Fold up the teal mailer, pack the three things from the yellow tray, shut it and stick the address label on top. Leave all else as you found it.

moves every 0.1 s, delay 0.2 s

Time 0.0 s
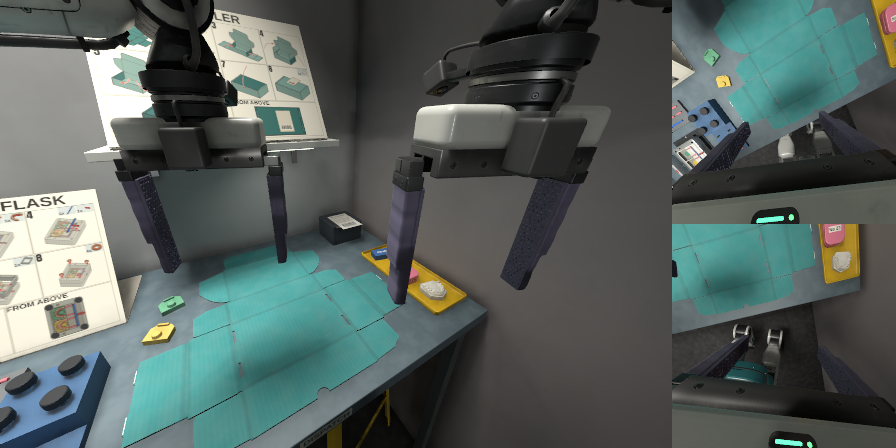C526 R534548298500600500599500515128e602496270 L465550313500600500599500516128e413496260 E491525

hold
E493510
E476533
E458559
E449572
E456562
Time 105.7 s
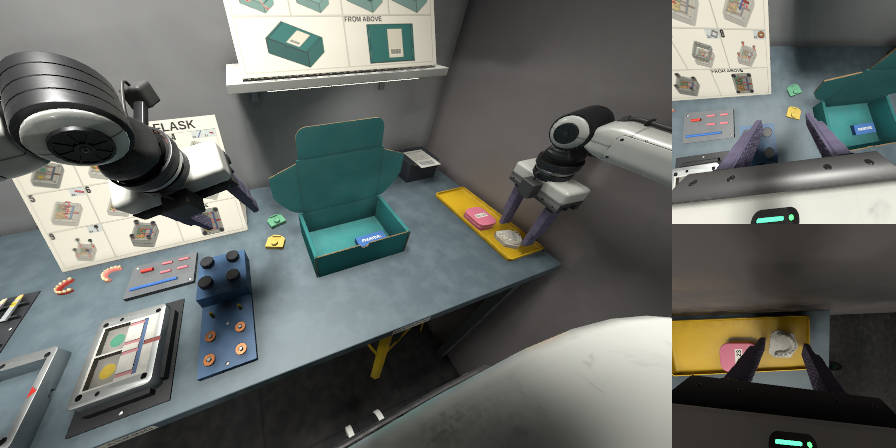C544 R617612349514599502516500401068e630545276 L451578329501585552592479532080e389530251 E478544

hold
hold
R500499500500500500493
hold
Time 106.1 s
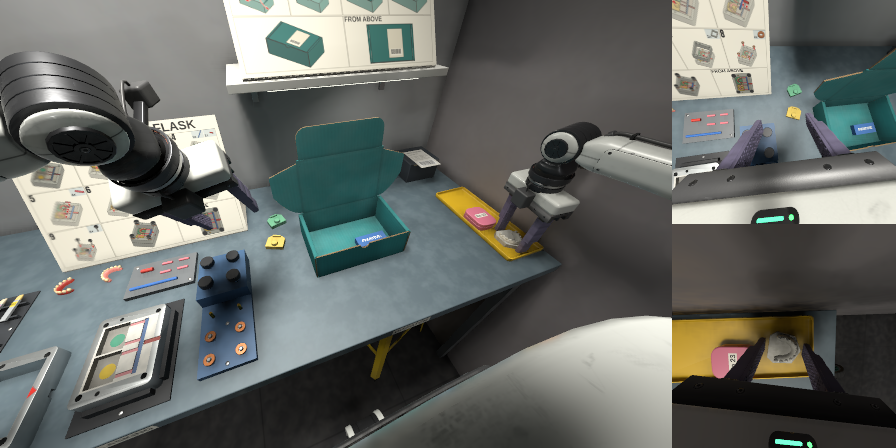C544 R617617349514599502516500401068e630545276 L451578329501585552592479532080e389530251 E478544

hold
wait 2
R499500500500500500493
hold
R500500500500500500493
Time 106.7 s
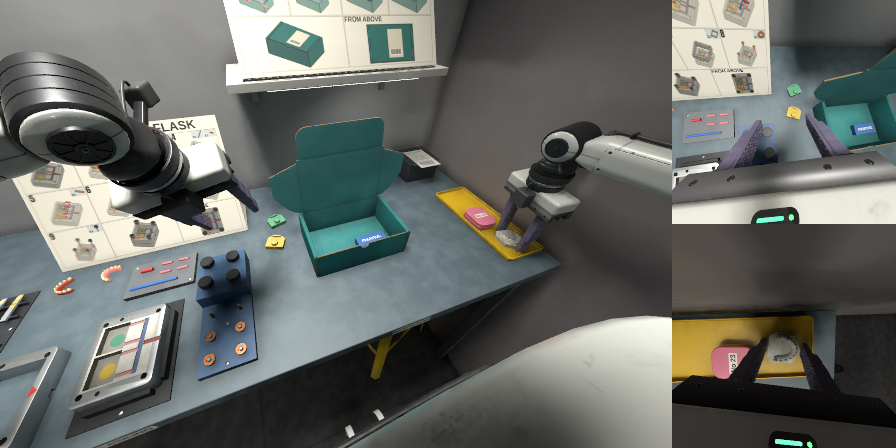C544 R617617349514599502516500401061e630545276 L451578329501585552592479532080e389530251 E478544

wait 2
R500500500500500500504
R500498500
R500485500
R499471500
R491463499500496500500
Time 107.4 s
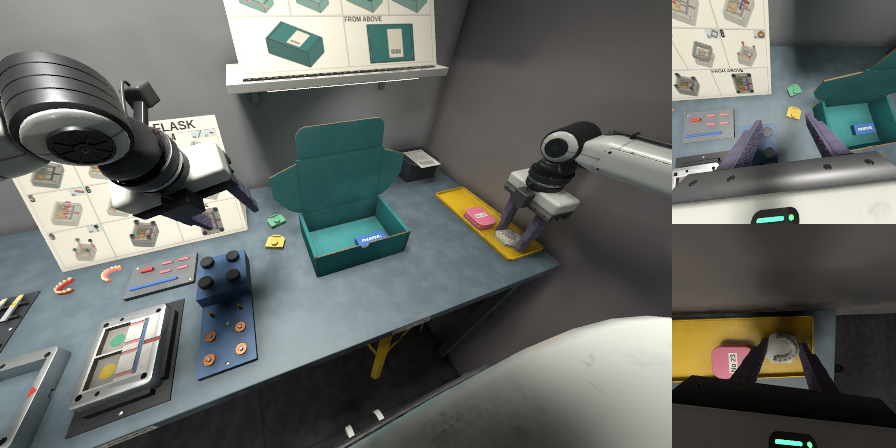C544 R617616349514599502516500401058e630545276 L451578329501585552592479532080e389530251 E478544

R482464500500492500500
R471473500500488500500
R463484500499484500500
R460490500499482500500
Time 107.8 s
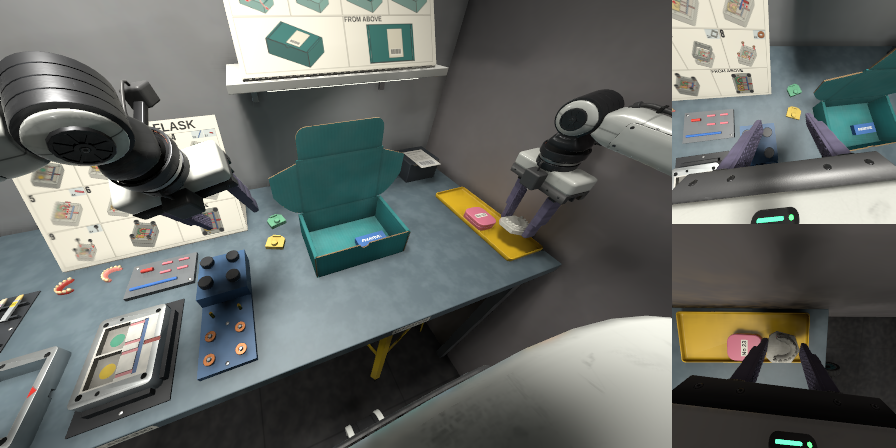C544 R613602349514599504522501402058e630544277 L451578329501585552592479532080e389530251 E478544

R459491500500482500500
R460491500500482500500
R460492500500482501500
R459491500500483501500
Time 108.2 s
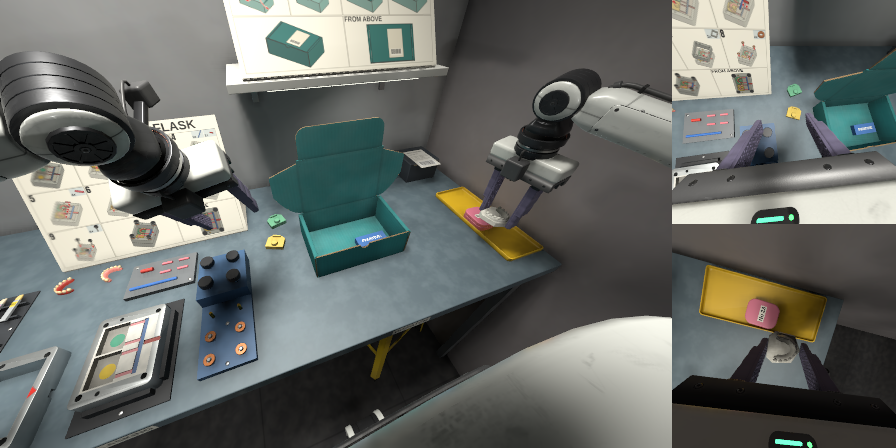C544 R598597349513599506543500410058e627541282 L451578329501585552592479532080e389530251 E478544

R459491500500483501500e488486516
R459491500500482500500e487484517
R460490500500482500500e485486518
R460492499499482501500
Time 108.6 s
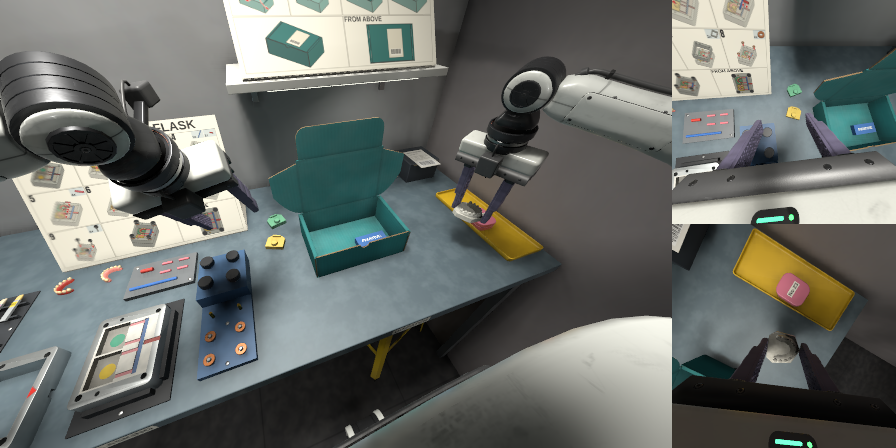C544 R580593349511599509565500424058e623536289 L451578329501585552592479532080e389530251 E478544

R460493499500482501500
R459494498500482500500
R459496497500482500500
R460498497500483501500
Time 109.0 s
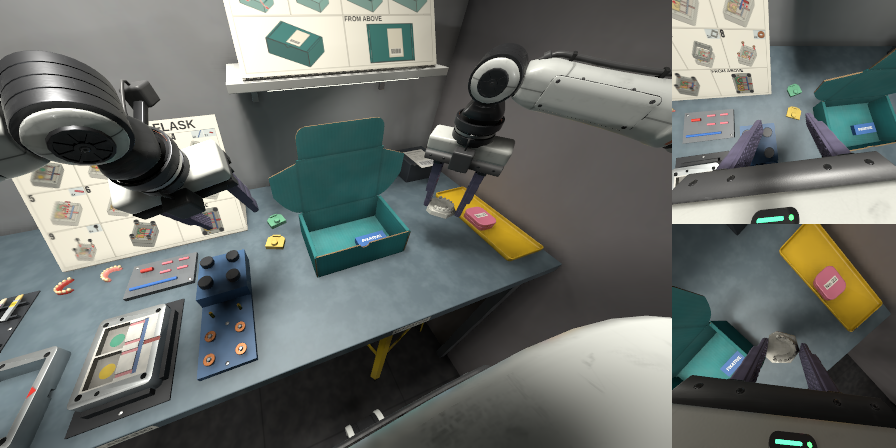C544 R563589349508599511584500445058e616531297 L451578329501585552592479532080e389530251 E478544

R460499495500483501500
R460501494500482501500
R460503493500482500500e477491515
R460504492500482500500e476491514
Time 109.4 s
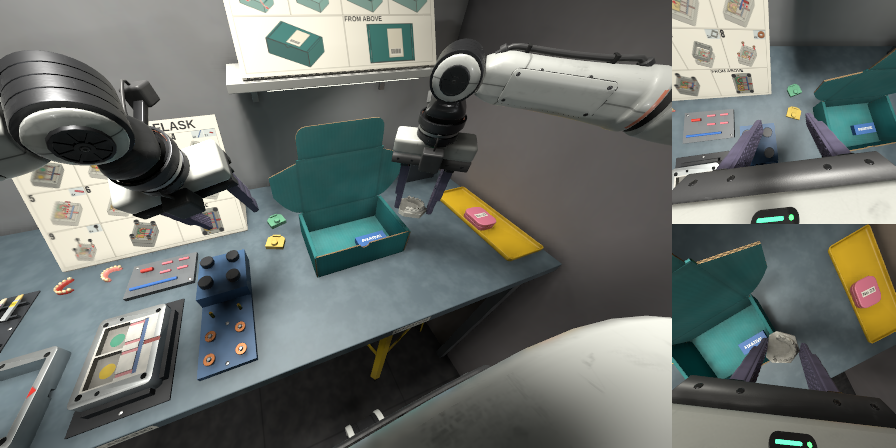C544 R543588347504599513596500472058e607527305 L451578329501585552592479532080e389530251 E478544

R460504492500482501500e475494514
R460505492500482501500e473497514
R460505492500483501500e472497513
R460505491500483500500e472498512
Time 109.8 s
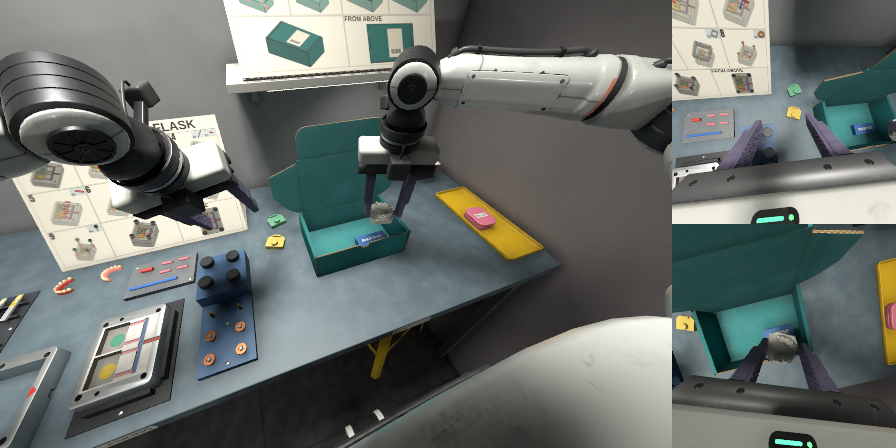C544 R525590344501599514600500500058e596524311 L451578329501585552592479532080e389530251 E478544

R462503492500483500500e472498511
R470503494500486501500e478499508
R478503495500490501500
R489502498
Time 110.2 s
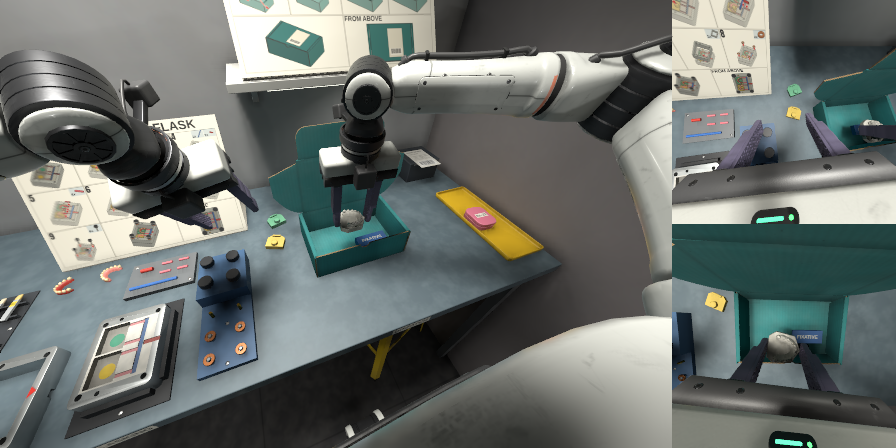C544 R510591340498599513597499523058e583522317 L451578329501585552592479532080e389530251 E478544

R496500499
R500499500
hold
hold
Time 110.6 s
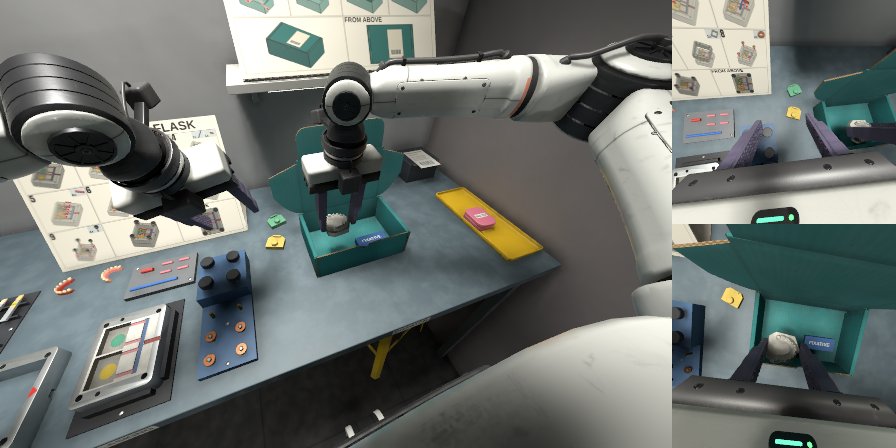C544 R502593339495599513594500534058e579523318 L451578329501585552592479532080e389530251 E478544

hold
hold
R501500500
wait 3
R500512500
R500525500
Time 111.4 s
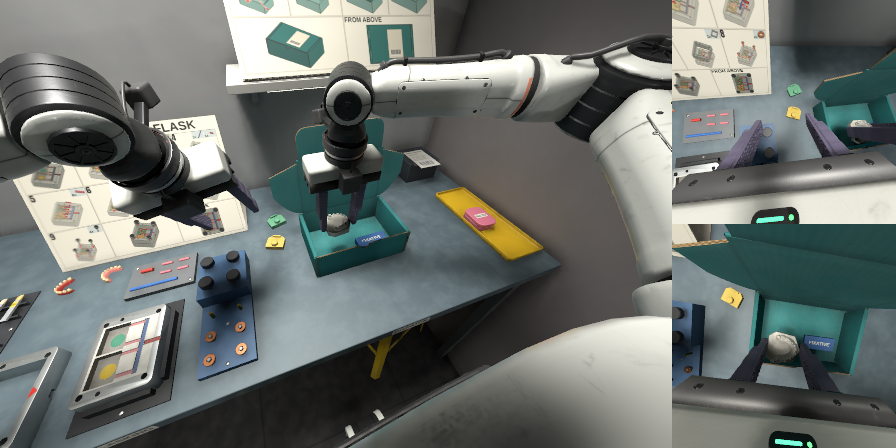C544 R502593339495599513594500534058e579523318 L451578329501585552592479532080e389530251 E478544

R500533500
R500534500
R500533500
R500530500e499510502
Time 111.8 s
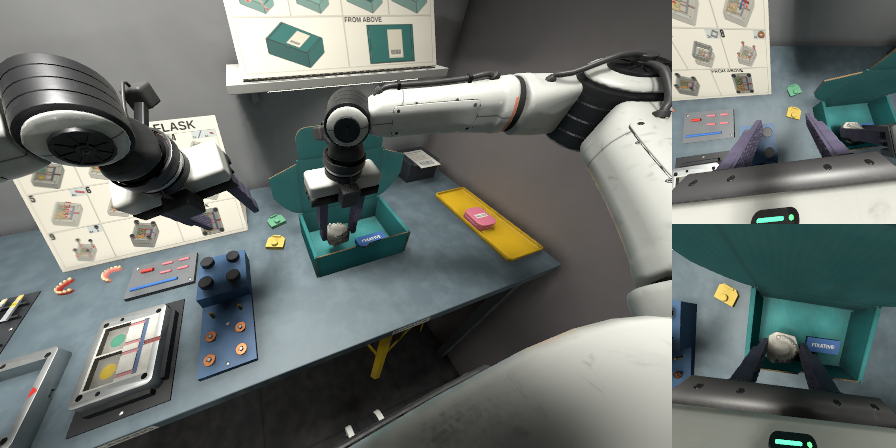C544 R502602339495599513594500534058e579527319 L451578329501585552592479532080e389530251 E478544

R500522500
R500515500500500500510
R500508499500500500508
hold
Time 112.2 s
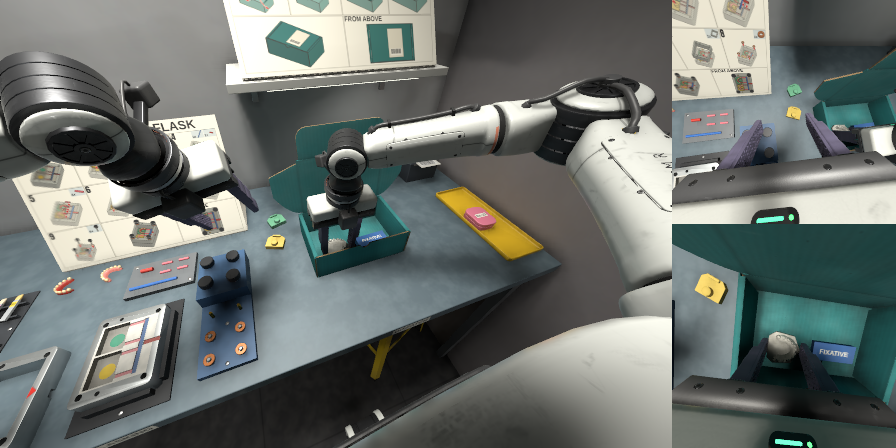C544 R502614339495599513594500534058e578532320 L451578329501585552592479532080e389530251 E478544

hold
hold
hold
hold
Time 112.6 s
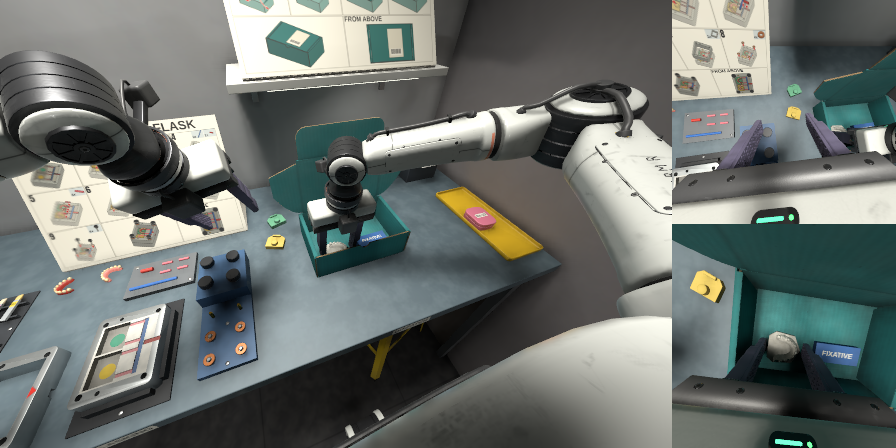C544 R502616339495599513594500534066e578533321 L451578329501585552592479532080e389530251 E478544

hold
R500484501
R500468501
R500458499
R502455500e503480495
R511459503500505500500e509481493
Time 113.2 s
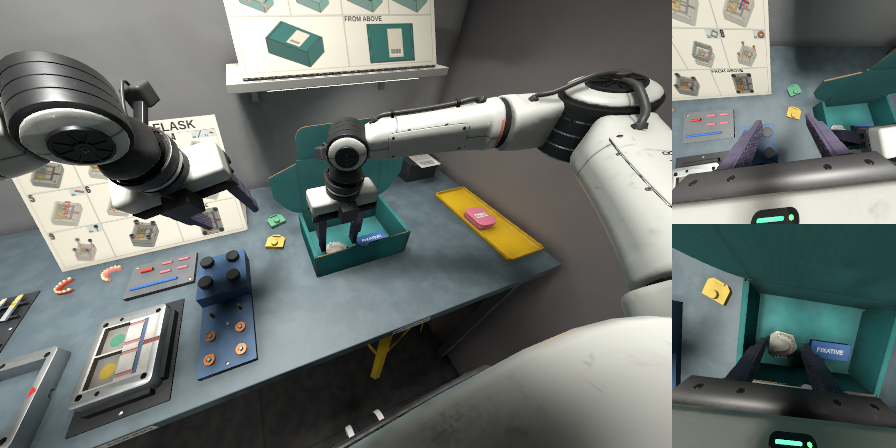C544 R502607339495599513594500534066e579530320 L451578329501585552592479532080e389530251 E478544

R521469506500511500504e517486491
R530484508500515500500
R536496510500517500506
R538501511499518499500
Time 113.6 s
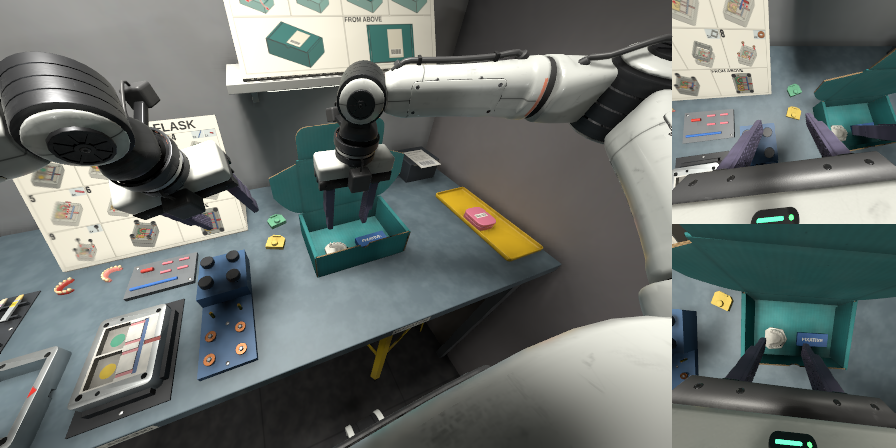C544 R508592341496599514597500524066e583523317 L451578329501585552592479532080e389530251 E478544

R538502511499518499500
R538502511500518500500
R538502511501518500504
R538501511500518499500e520503488
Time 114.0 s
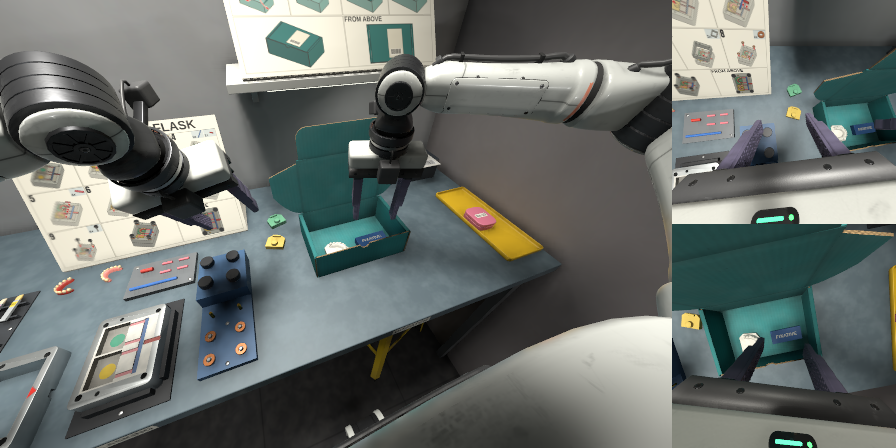C544 R525592345500599513600500497072e594525312 L451578329501585552592479532080e389530251 E478544

R537501511500519499500e518502488
R537501511500519500500e517504488
R538502510500518500504
R538501511500518499500
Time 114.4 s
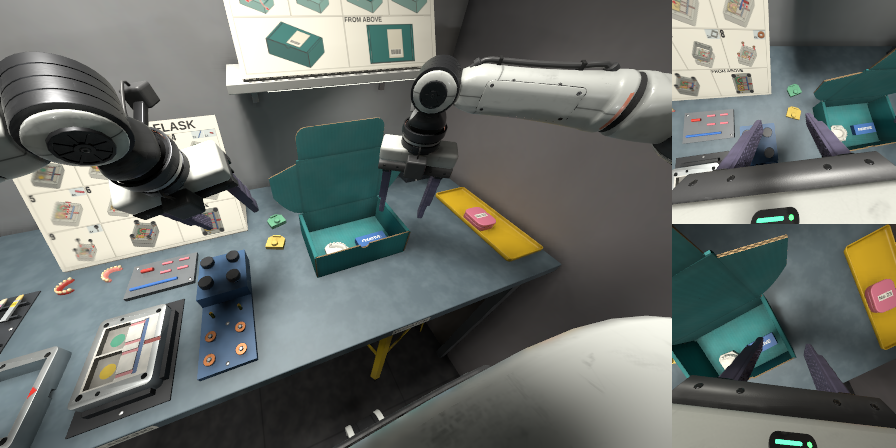C544 R541593350504599513595500469076e604527307 L451578329501585553592479532080e389530251 E478544

R538501511500518499500
R538501511500518499500
R538501510500518500505
R537501510500518500500
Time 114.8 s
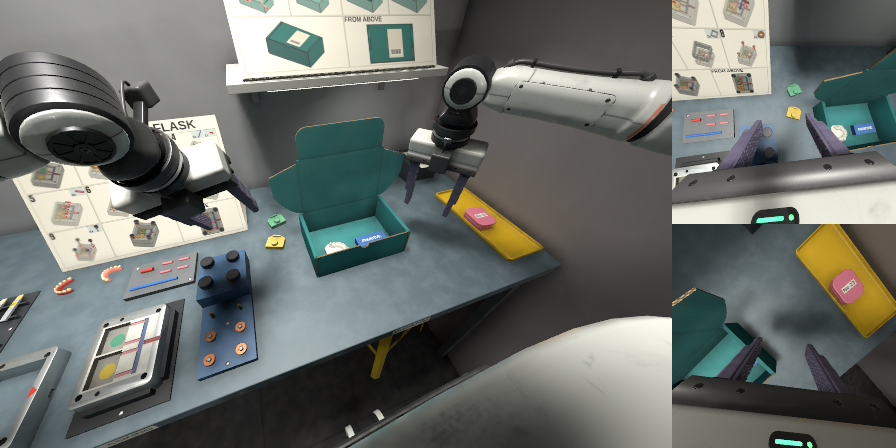C544 R558593355508599511583500444080e611530302 L451578329501585552592479532080e389530251 E478544

R537502511500518500500
R538501511500518499500
R538501511500518499504e506501493
R537501511501518499500e505500494
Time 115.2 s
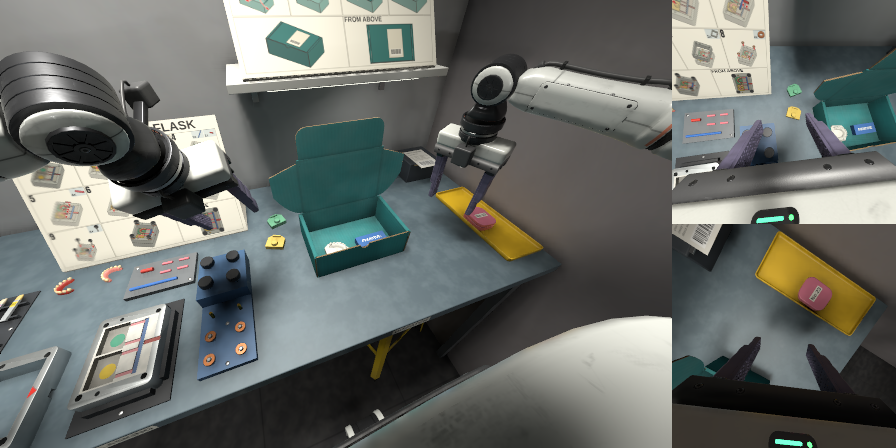C544 R572594359510599509567500426085e616533297 L451578329501585553592479532080e389530251 E478544

R538502511501518500500e504502496
R540506511500517500500e504502495
R540510511500515499500e502502498
R533514510501510499500e502505499
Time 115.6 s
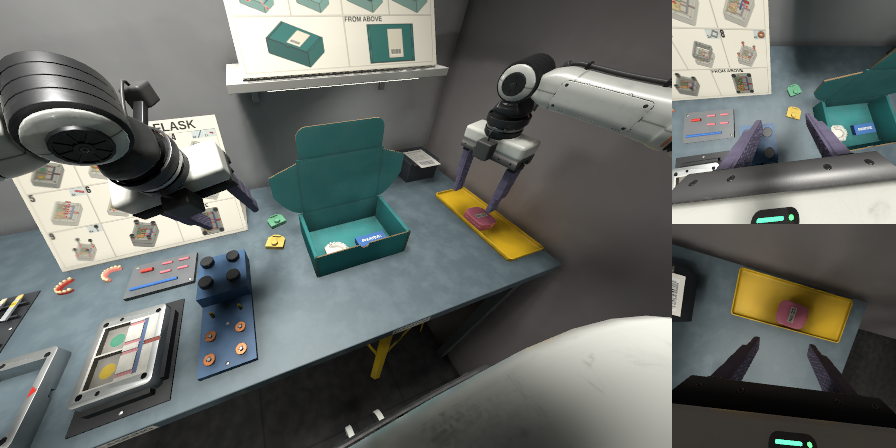C544 R591594364512599505541500409089e618534295 L451578329501585553592479532080e389530251 E478544

R523516507
R512510504
R504503501500500499500
hold
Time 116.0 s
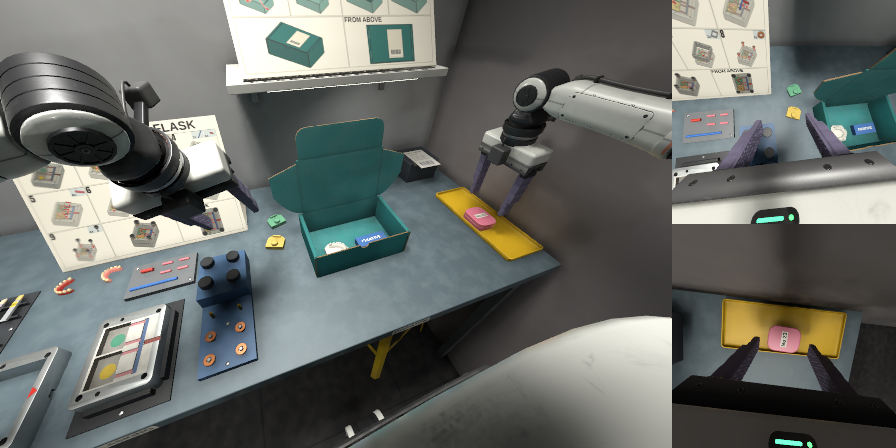C544 R604601368513599504530500405089e619536294 L451578329501585553592479532080e389530251 E478544

R500500500500500500500
hold
R500502500
R500511500
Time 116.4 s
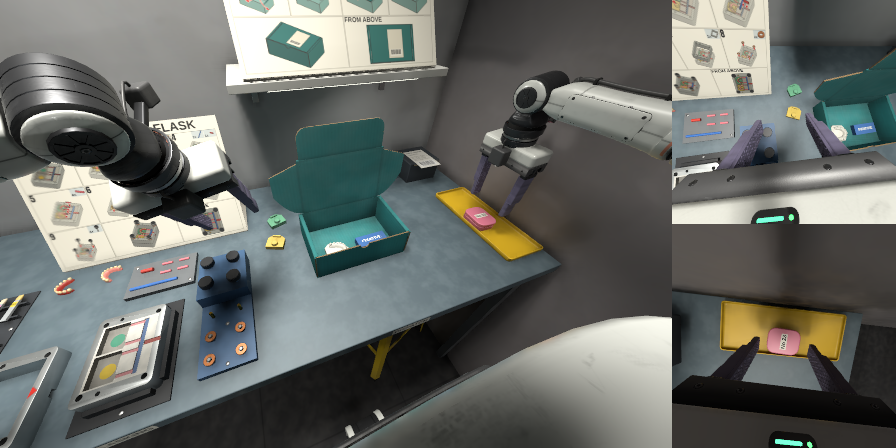C544 R604601368513599504530500405089e619536294 L451578329501585552592479532080e389530251 E478544

R500521500
R501527500
R501528500
R501524500
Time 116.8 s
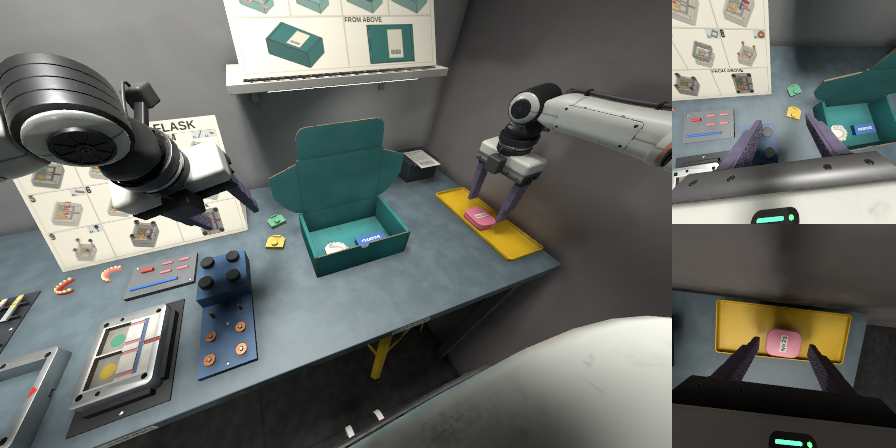C544 R604606368513599504530500405089e619537294 L451578329501585552592479532080e389530251 E478544

R500518500
R500510500
hold
hold
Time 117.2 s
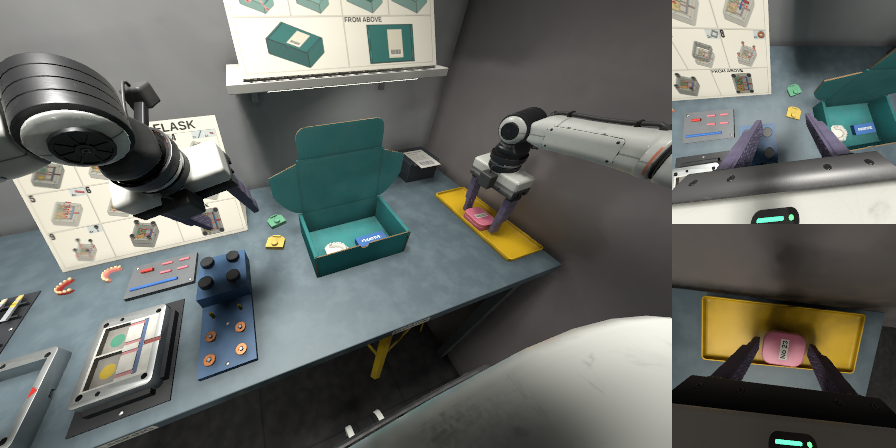C544 R605616368513599504530500405089e619539294 L451578329501585552592479532080e389530251 E478544

R500500500500501500495
hold
R500500500500500500495
hold
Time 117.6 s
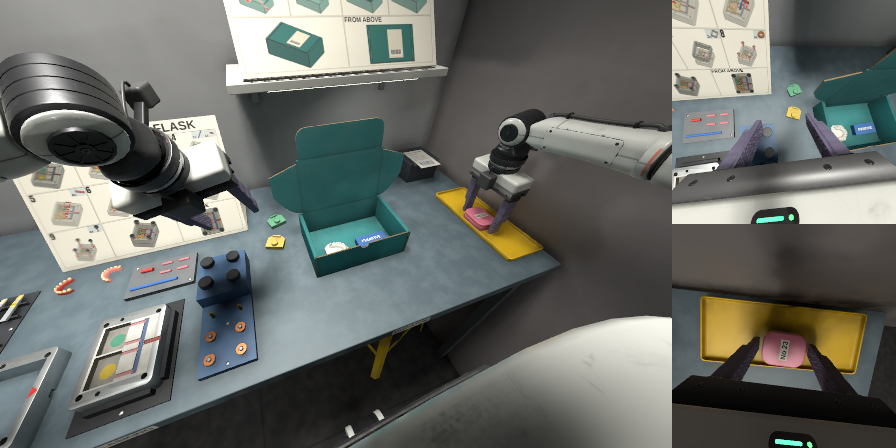C544 R605617368513599504529500404089e619539294 L451578329501585552592479532080e389530251 E478544

R500500500500500500495
hold
hold
R500500500500500500495
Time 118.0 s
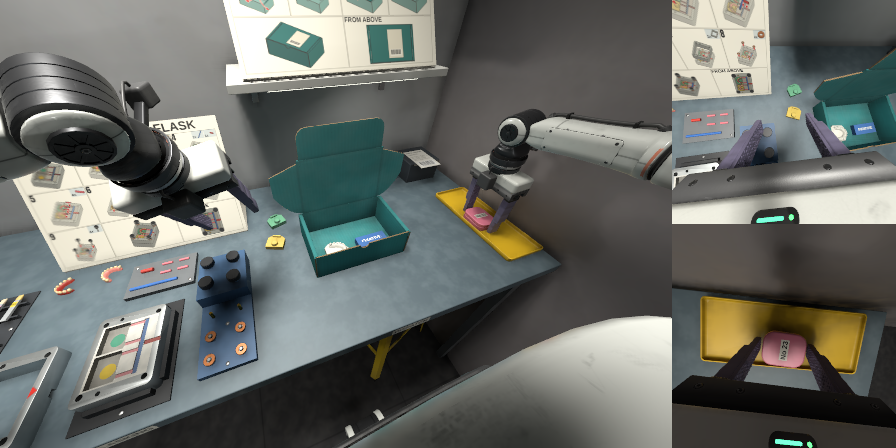C544 R605617368513599504529500404081e619539294 L451578329501585552592479532080e389530251 E478544

hold
R500500500500500500495
hold
R500500500500500500495
R500500500500500500504
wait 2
R500485500
R499470500500499500500
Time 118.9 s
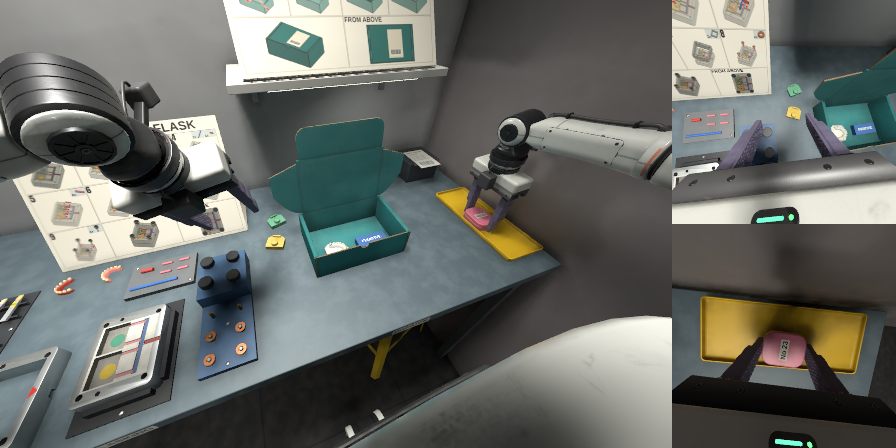C544 R605617368513599504529500404074e619539294 L451578329501585552592479532080e389530251 E478544

R492462499500496500500
R484464497500492500500
R475473496500487500500e498491501
R469484495500483500500
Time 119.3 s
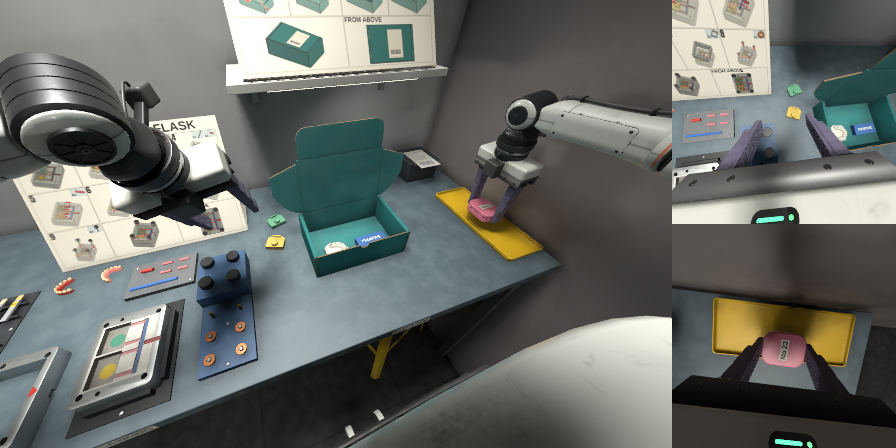C544 R603606368513599505532500405074e620538294 L451578329501585552592479532080e389530251 E478544

R466490494500482500500
R466491494499483500500
R466492494499483500500
R466492494500482500500
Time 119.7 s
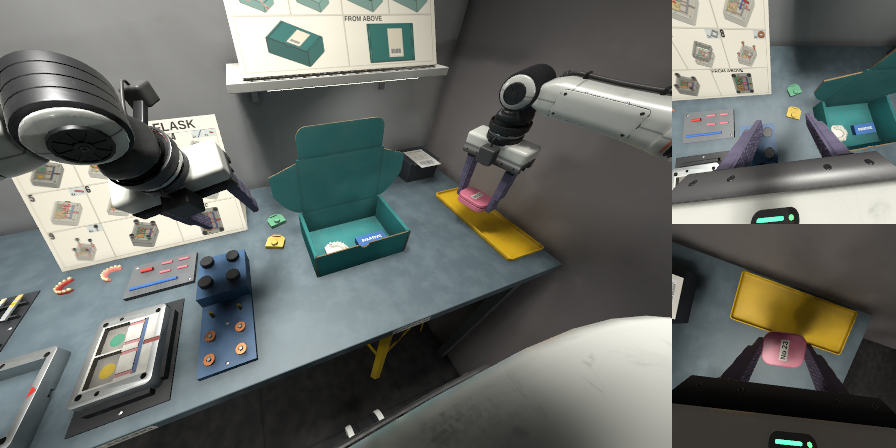C544 R593598366512599508550500413074e619535294 L451578329501585552592479532080e389530251 E478544

R466492494500482501500
R466491494499482501500
R466491495500482500500e490491509
R466492495500483500500e490489508
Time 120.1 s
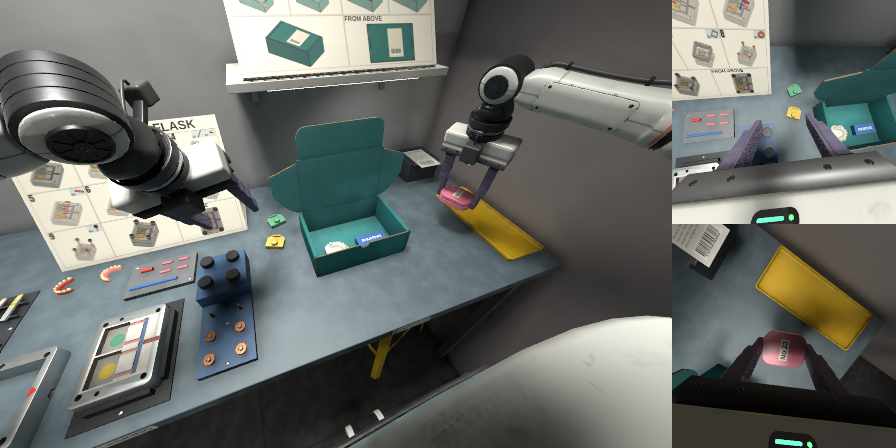C544 R576594363510599511574500432074e616533297 L451578329501585552592479532080e389530251 E478544

R466492495500483500500
R466493495500482501500
R466495495500482501500
R466496496500482500500
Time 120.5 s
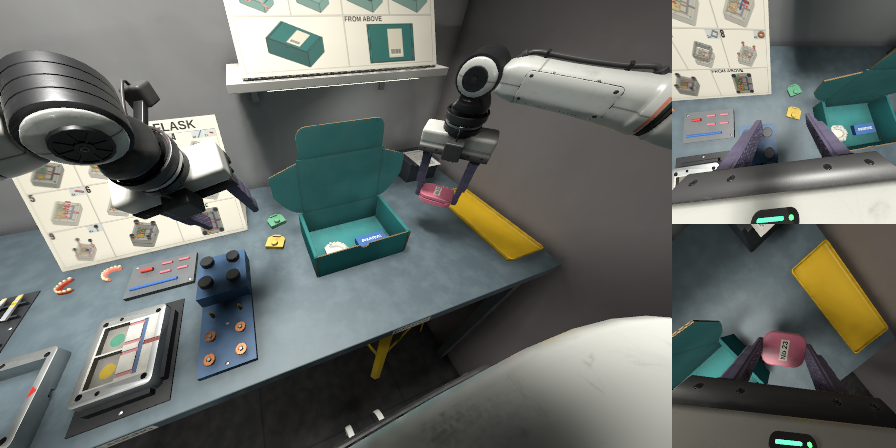C544 R563590361507599512587500451074e611529301 L451578329501585552592479532080e389530251 E478544

R466498497499482500500
R466499498500483500500
R466501499500483501500
R466503499500482501500
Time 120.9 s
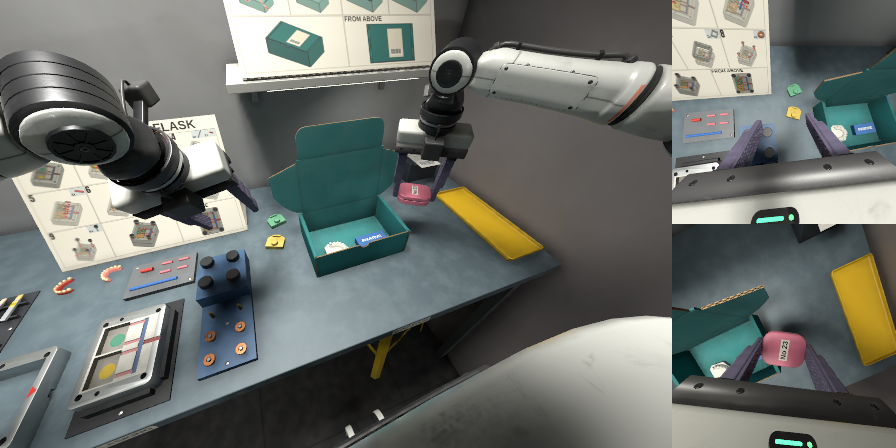C544 R546588359503599513598500480074e605527306 L451578329501585552592479532080e389530251 E478544

R466505500500482500500e480494511
R465505501500483500500
R466505501500483500500
R468506501500484501500
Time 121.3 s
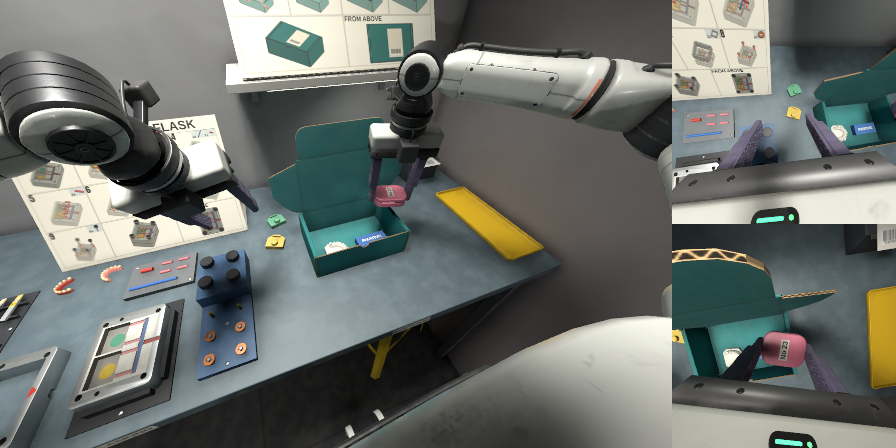C544 R531590358499599514600500507074e596525311 L451578329501585552592479532080e389530251 E478544

R475505501500487501500
R482504500501490501500
R490502500
R497500500500499500500
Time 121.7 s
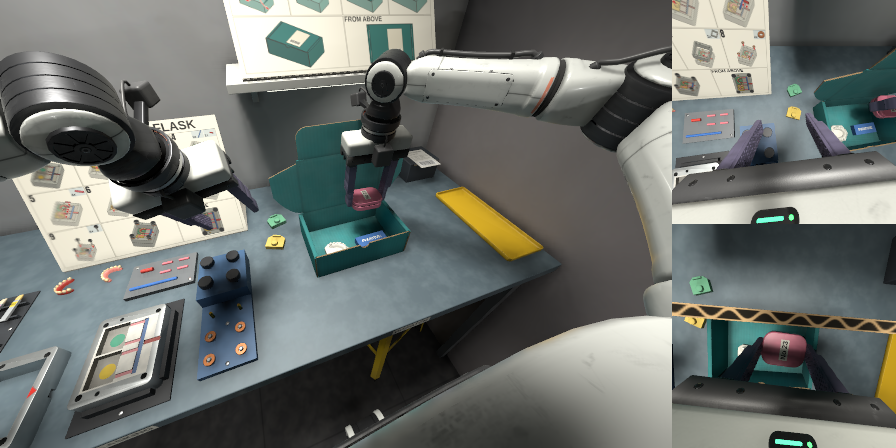C544 R518592359496599513595500530074e587525316 L451578329501585552592479532080e389530251 E478544

hold
hold
R500512500
R500526500
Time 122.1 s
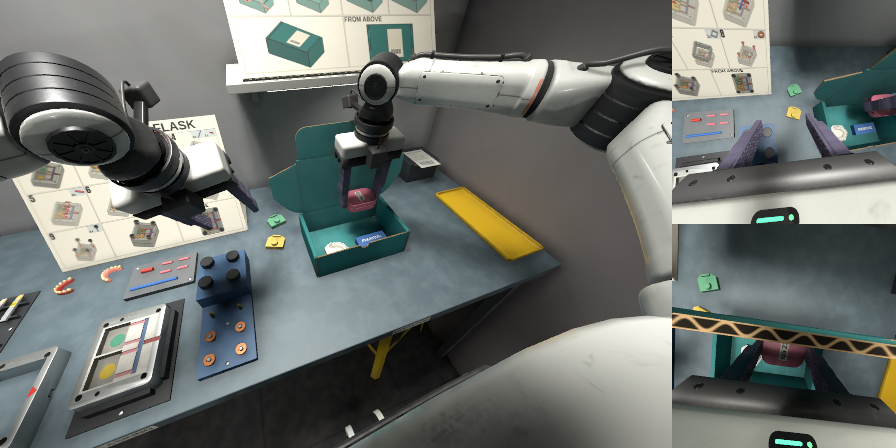C544 R515592359495599513594500534074e586526317 L451578329501585552592479532080e389530251 E478544

R500534500
R501534500e500510502
R501532500
R500529500
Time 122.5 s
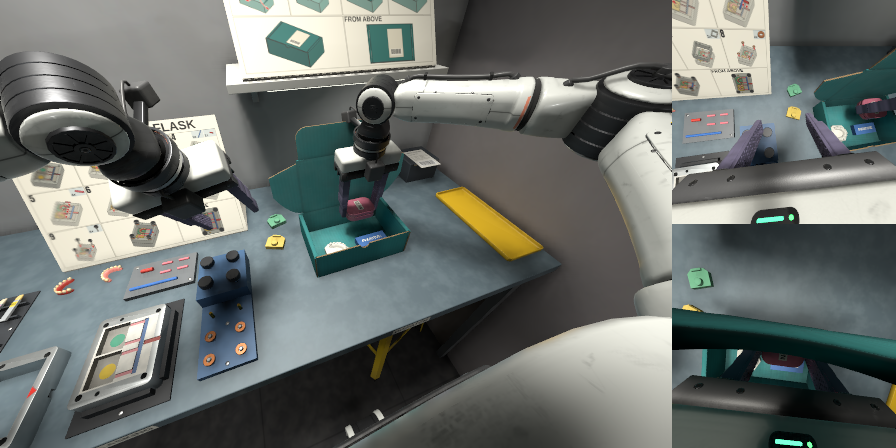C544 R515602359495599513594500534074e586530317 L451578329501585552592479532080e389530251 E478544

R500523500
R500516500500500500510
R500508500500500500508
hold
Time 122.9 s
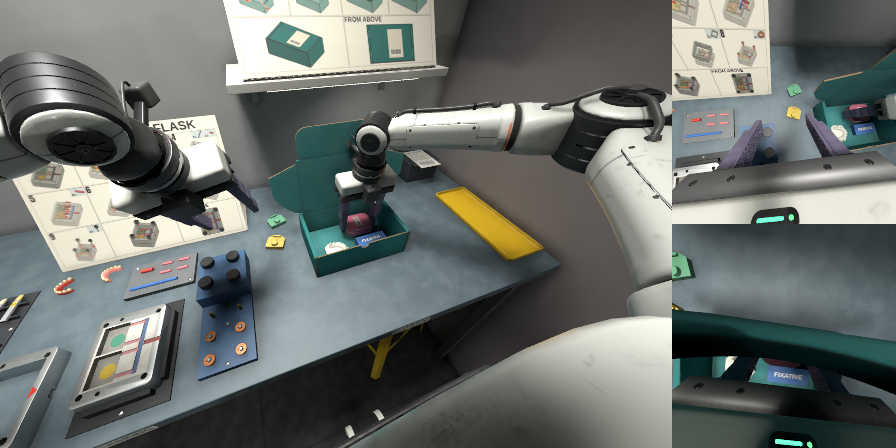C544 R515615359495599513594500534074e585534318 L451578329501585552592479532080e389530251 E478544

hold
hold
hold
hold
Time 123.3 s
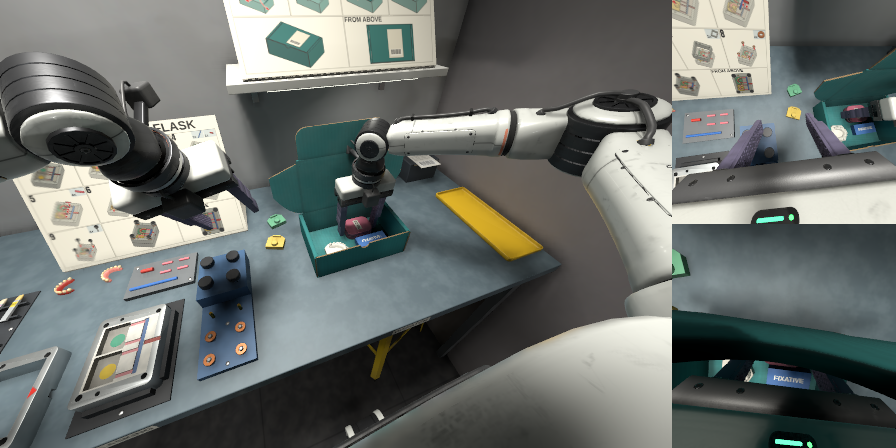C544 R515617359495599513594500534082e585535319 L451578329501585552592479532080e389530251 E478544

hold
R500486500
R500471500
R499461500e501483497
R500457499500499500500e502481496
R502455498502497500500e506482494
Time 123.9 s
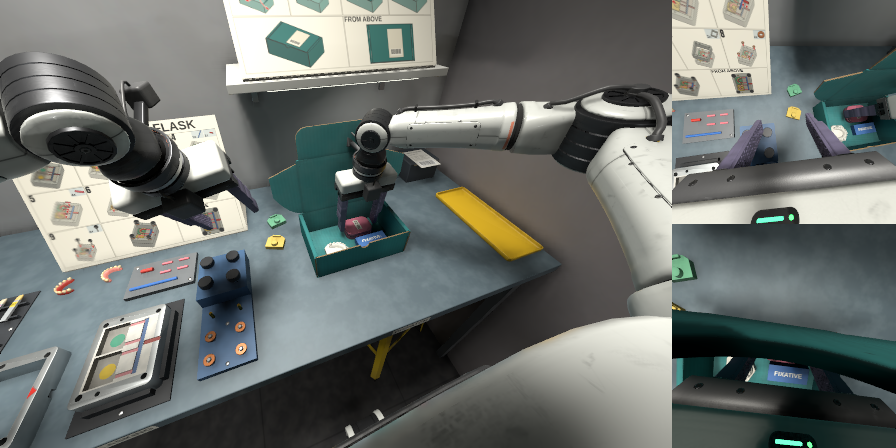C544 R515610359495599513594500534082e586533318 L451578329501585552592479532080e389530251 E478544

R506457495503495501504e513485491 L502499500500501500503
R510462490505492502500e522489487 L509497503500504502500
R514468487508488503507e530494483 L517493506501508505506
R515472485509486504500 L524491508501512507500
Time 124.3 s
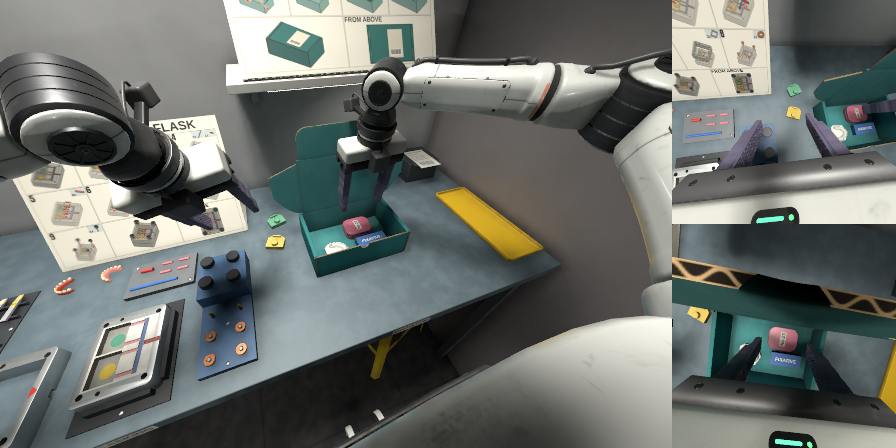C544 R516594358494599515593500537082e589525315 L451578329501585552592479532080e389530251 E478544

R515474486509486504500 L528490510500514508504
R515475489508486504500 L530489511500515508500
R516477494508487504505 L530488511501515508504
R516480501508487504500 L530488510502515508500
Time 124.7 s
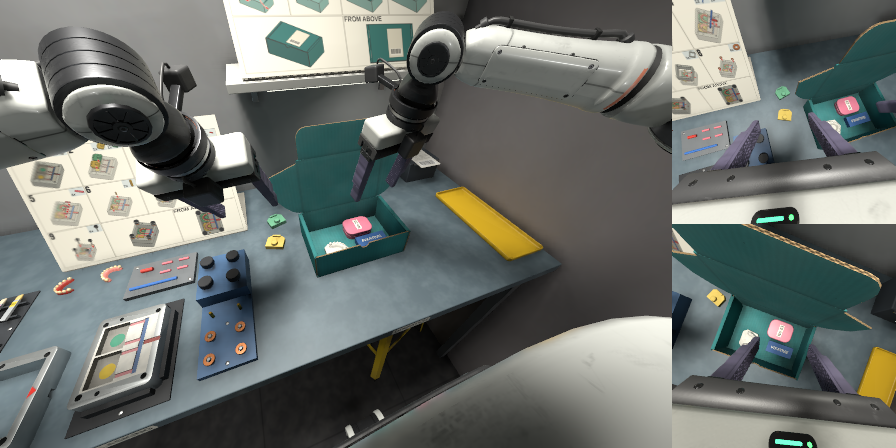C544 R523578352484595526583499555089e603524307 L460574333502585553598488516090e397527257 E478544

R516483508509486504503 L530489510501515508503
R516486515509486503500 L530489511501514508500e525488512
R516488520508488503500 L528490510501513507500
R513491519506490503500 L522492508501511505500
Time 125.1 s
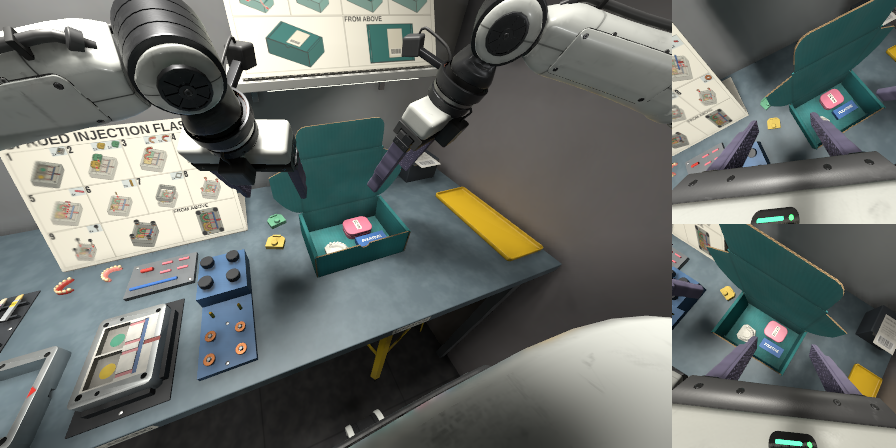C544 R530569352472590534570495571097e614529298 L474569337503585553600501493097e407523264 E478544

R509495514505493502500 L515494506501508504500
R505497508503496501500 L508496503501504502500
hold
hold
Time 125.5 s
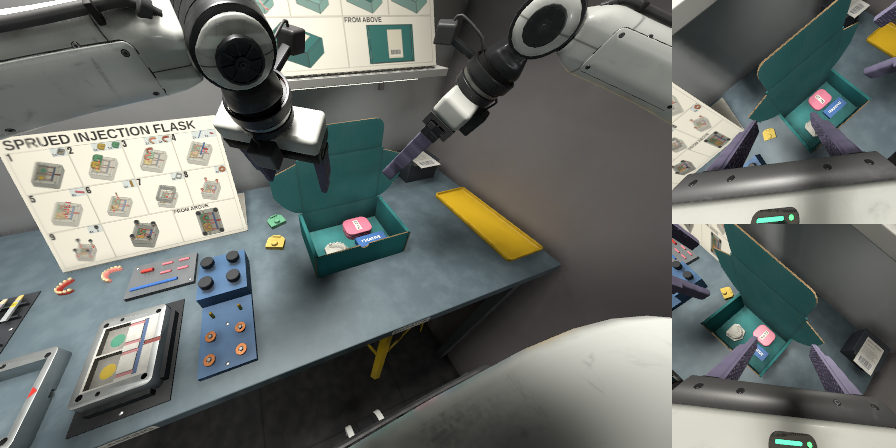C544 R535565359463585538559490580097e619532293 L483566341504585553597510477097e416520268 E478544

hold
hold
hold
hold
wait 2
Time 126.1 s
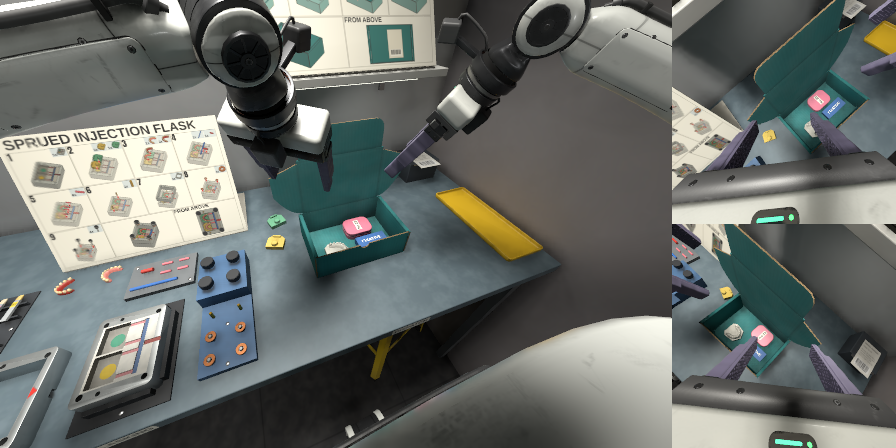C544 R536565360462584538558490581097e619533293 L484565341505584554597510476097e417520268 E478544

R495501514 L495501514
R489503529 L489503529
R486510536 L487509536500501501500
R487515534501499499500e482494517 L488514534500502501500
R491520524501500500500 L492520524
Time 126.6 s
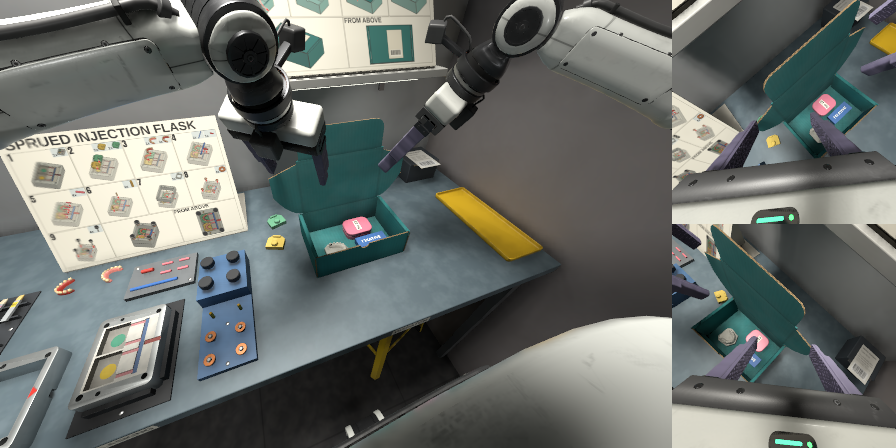C544 R533566368462585537558490581097e616531297 L481566349504585553597510476097e418521269 E478544

R495522514500502501493 L495523514501499499493e501510503
R499515504498507503500 L499515504501493496500
R501504497495513506488 L501503497500487492488
R502498493493516507500 L503497494499484490500
